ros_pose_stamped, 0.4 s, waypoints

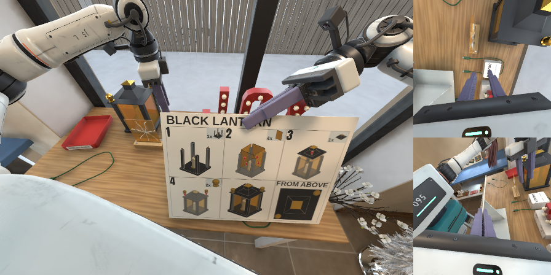R 387 27 288, -54 68 -50, 82 29 -49, 3. L 477 319 191, 9 -2 -100, 84 54 6, 34. Base. Head 21 48. Camera 143 29 487, 62 24 -74, 37 -93 0
right_pose: {position: {x: 0.3865, y: 0.0268, z: 0.2879}, orientation: {x: -0.592, y: -0.631, z: -0.075, w: 0.496}}
right_gripper: {position: 0.0027}
left_pose: {position: {x: 0.4769, y: 0.3193, z: 0.1914}, orientation: {x: 0.480, y: 0.876, z: 0.013, w: 0.043}}
left_gripper: {position: 0.0344}
base: {forward: 0.0000, left: 0.0000, turn_left: 0.000}
head: {pan: 0.375, tilt: 0.839}

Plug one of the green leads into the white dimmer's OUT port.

right_pose: {position: {x: 0.4088, y: -0.0726, z: 0.2882}, orientation: {x: -0.627, y: -0.596, z: -0.101, w: 0.491}}
right_gripper: {position: 0.0002}
left_pose: {position: {x: 0.4593, y: 0.2830, z: 0.1553}, orientation: {x: 0.219, y: 0.975, z: -0.033, w: -0.022}}
base: {forward: -0.0002, left: 0.0000, turn_left: 0.000}
